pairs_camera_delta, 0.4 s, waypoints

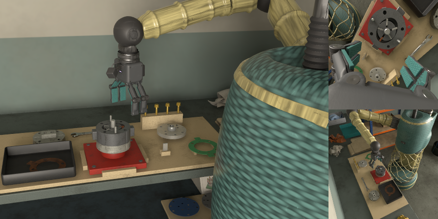R -111 -10 1230, -4 92 39, -60 -34 73, 107. Base. Camera 642, 3 -92 -38

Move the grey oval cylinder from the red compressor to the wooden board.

position x=-43 y=+38 z=-27 rotation rx=-1.5 ry=+18.6 rz=+8.2 grip=+5 | base forward=+0 left=+0 turn_left=+0.0
